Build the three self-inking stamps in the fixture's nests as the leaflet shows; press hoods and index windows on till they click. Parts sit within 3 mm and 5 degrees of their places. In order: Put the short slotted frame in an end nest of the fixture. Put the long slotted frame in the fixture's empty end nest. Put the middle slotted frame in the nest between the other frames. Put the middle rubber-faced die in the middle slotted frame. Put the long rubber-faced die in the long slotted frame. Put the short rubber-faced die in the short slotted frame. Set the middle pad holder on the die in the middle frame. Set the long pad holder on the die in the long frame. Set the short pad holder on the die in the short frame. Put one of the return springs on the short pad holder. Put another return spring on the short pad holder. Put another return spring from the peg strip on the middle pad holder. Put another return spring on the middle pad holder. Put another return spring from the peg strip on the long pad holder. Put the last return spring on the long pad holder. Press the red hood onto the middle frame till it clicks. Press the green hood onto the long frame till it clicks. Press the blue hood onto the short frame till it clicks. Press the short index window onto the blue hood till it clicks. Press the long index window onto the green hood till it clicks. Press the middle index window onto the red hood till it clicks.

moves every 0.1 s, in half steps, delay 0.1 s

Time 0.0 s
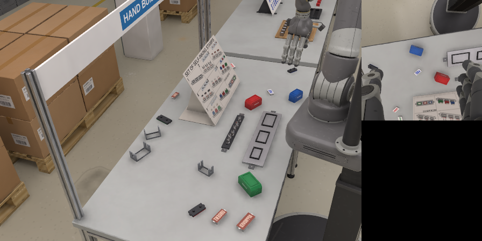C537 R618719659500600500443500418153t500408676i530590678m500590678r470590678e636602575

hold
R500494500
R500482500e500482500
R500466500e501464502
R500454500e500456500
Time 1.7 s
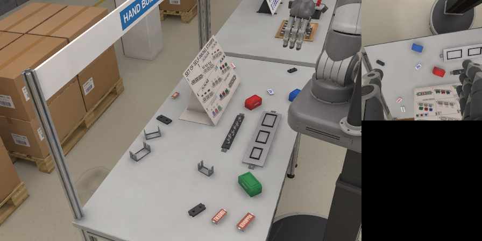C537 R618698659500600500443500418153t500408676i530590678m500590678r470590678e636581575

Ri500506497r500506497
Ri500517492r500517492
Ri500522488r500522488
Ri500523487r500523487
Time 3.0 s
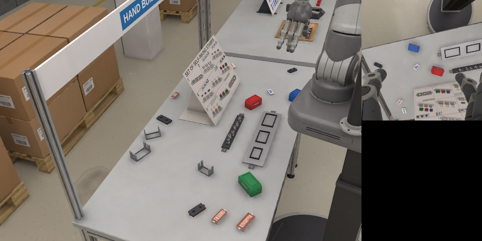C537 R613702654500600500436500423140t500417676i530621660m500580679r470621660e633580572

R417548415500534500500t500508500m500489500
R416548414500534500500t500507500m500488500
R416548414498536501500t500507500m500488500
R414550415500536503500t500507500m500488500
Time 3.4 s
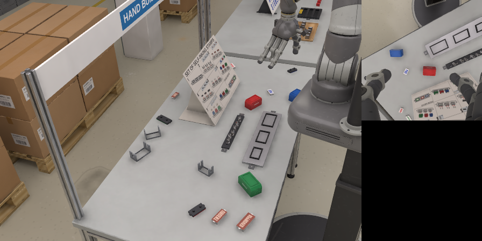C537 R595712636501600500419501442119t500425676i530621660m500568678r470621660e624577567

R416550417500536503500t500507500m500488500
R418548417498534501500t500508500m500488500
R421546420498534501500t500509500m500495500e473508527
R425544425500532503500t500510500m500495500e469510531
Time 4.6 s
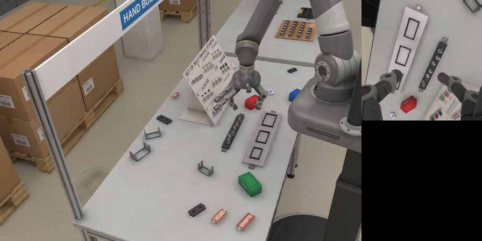C537 R548741587500600500401500510072t500448676i530624658m500543678r470623659e594584578

R438536437500526503500i500504497
R437536436500526503500
R433538431501528502500i500502498
R427542428501530502500
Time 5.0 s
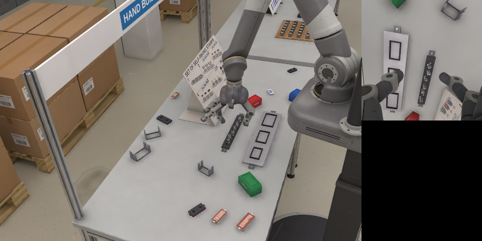C537 R534749573500600500405500530074t500450676i530624658m500547679r470625657e576591576

R422544422501532502500
R418546417500534503500
R421546420500534503500
R429542426501530502500
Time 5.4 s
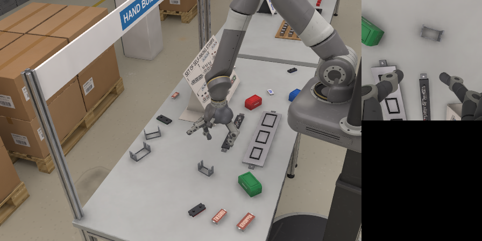C537 R517759555500600500415500553074t500450676i530625657m500547679r470625657e557600564

R446530444501522502500
R466518466500514503500
R484508484500508503500
R495502497498502501500
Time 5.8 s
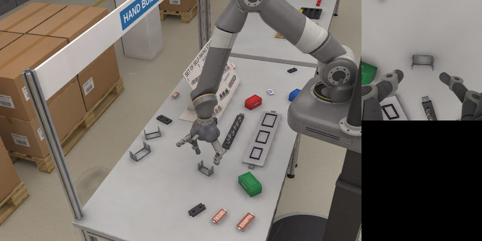C537 R505766543501600501426500568074t500450676i530625657m500547679r470625657e546608554

hold
hold
R498518501500498500500
R496536501500496500500
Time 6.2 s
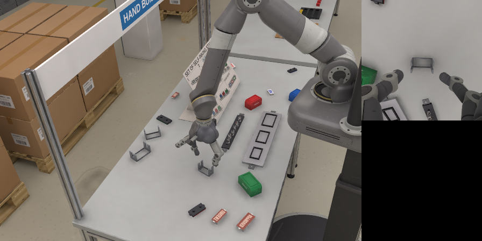C537 R504767542500600500427500568074t500450676i530625657m500547679r470625657e545608554

R496542501500496500500
R497536500
R502530499e483522498
R503524500t500504500m500496500e487518500
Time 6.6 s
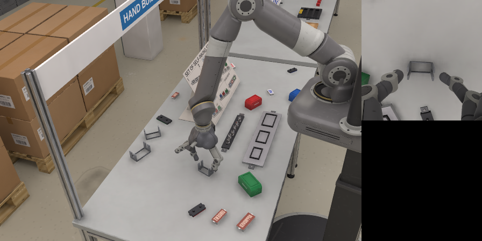C537 R503775542500600500425500567074t500450676i530625657m500547679r470625657e540615553

R500516500t500512500m500488500e490512498
R498508501e495506497
R500504500t500512499m500488499e499502498
Rt500503499i500499501m500495499r500499501
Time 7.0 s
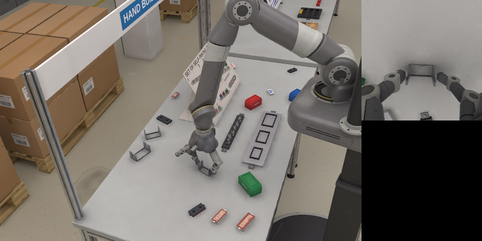C537 R503779542500600500425500567058t500458676i530625657m500539679r470625657e538618553

Rt500505499i500495504m500490498r500495504
Rt500508498i500493506m500484496r500493506
Rt500510498i500493506m500484496r500493506
Rt500511498i500492506m500484496r500492506
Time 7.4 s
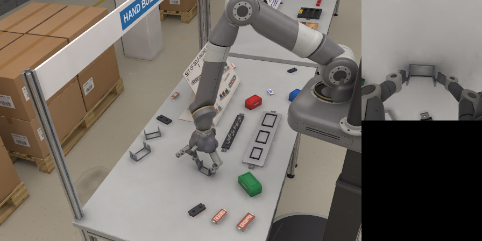C537 R503779542500600500425500567054t500459676i530621660m500537678r470621660e538618553

R500496500i500492506r500492506
R500492500i500492506r500492506
R501480502i500492505r500492505
R501466502i500492505r500492505
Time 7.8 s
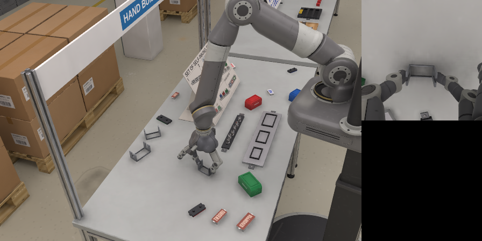C537 R503778542500600500425500567053t500460676i530612667m500536678r470612667e538617553

R500460500i500493504r500492505
R502462499i500492504r500492505
R500462500
R498462501i500494503r500496502
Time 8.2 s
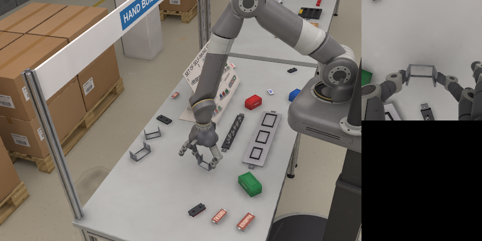C537 R503770542500600500426500567053t500460676i530603672m500536678r470603673e543611554

R500478500i500494502r500499500
R500494500
Ri500497501r500498500
R500500500
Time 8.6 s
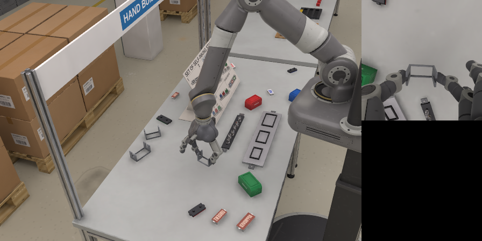C537 R503765542500600500425500567053t500460676i530595676m500536678r470599675e546608555

Rr500496502 B499500501
B490500510
B476499525
B462499538
